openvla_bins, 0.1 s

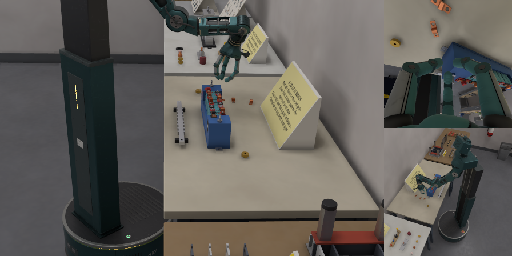R 132 -217 2113, -30 93 21, 5 24 -97, 24, tips 0 -21 152, 17 10 152, -18 10 152. Base. Camera 856, 3 -90 -44

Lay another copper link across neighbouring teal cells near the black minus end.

126 131 137 130 122 126 42 128 128 128 128 128 128 128 128 128 128 128 128
